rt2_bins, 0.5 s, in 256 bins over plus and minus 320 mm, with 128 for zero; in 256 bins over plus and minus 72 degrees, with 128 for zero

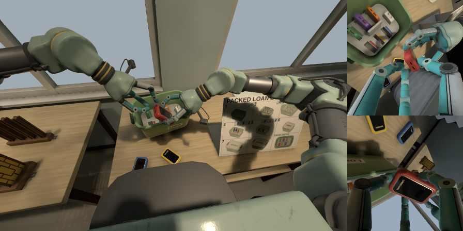R 418 -37 1028, -1 79 -61, -10 61 79, 62, tips 0 -37 146, 36 21 146, -34 19 146. L 425 37 1092, 0 -57 -82, 0 -82 57, 24, tips 0 40 146, 9 -5 146, -9 -5 147. Base. Head -9 49. Camera 103 -12 1393, 65 -10 -76, -15 -99 0

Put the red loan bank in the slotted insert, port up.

0 128 129 128 128 128 128 170 128 128 128 128 128 128 128 128 128 128 128 128 128 128 128 212 128 128 128 128 128 128 128 128 128 128 128 128 128 128
